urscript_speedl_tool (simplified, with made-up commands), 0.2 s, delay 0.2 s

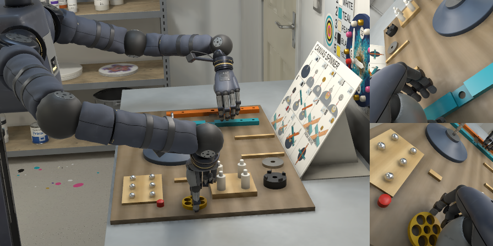R -7 693 1318, -5 100 0, -7 -1 100, 37, tips 15 9 124, 15 78 125, 7 44 68, -10 41 61, -21 40 55. L 92 669 1837, 4 100 0, -2 0 100, 40, tips 15 -19 124, 21 -74 126, 4 -74 125, -12 -75 122, -27 -77 109. Base. Camera 1569, -2 35 94, 100 4 0

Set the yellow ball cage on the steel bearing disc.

right: speedl(in_tool([0.001, 0.002, -0.025, 0.00, 0.00, 0.00]), a=5)
right: rq_move(197)
right: set_thumb([0.000, 0.000, 0.000])
right: set_index([0.000, 0.000, 0.000])
right: set_middle([0.000, 0.000, -0.009])
right: set_ring([0.001, 0.004, -0.012])
right: set_little([-0.002, 0.006, -0.010])
left: speedl(in_tool([0.000, 0.000, 0.000, 0.00, 0.00, 0.00]), a=5)
left: rq_move(148)
left: set_thumb([0.000, 0.000, 0.000])
left: set_index([0.000, 0.000, 0.000])
left: set_middle([0.000, 0.000, 0.000])
left: set_ring([0.000, 0.000, 0.000])
left: set_little([0.000, 0.000, 0.000])
set_base([0.000, 0.000, 0.00])
